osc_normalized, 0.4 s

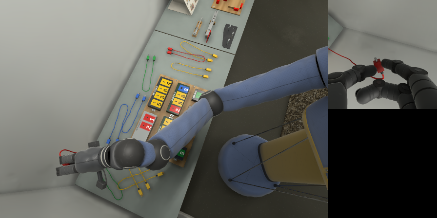R 1040 -75 1377, 88 -4 -47, 47 19 86, 0, tips 0 -23 166, 15 6 174, -15 -26 118. Base. Camera 702 -1 2005, 1 -32 -95, -99 12 -5

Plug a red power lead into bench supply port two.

[-0.071, 0.065, -0.296, 0.000, 0.000, 0.000, 1.00, 0.000, 0.000, 0.000, 0.000, 0.000, 0.000, 0.000, 0.000, 0.000, 0.000, 0.000, 0.000]
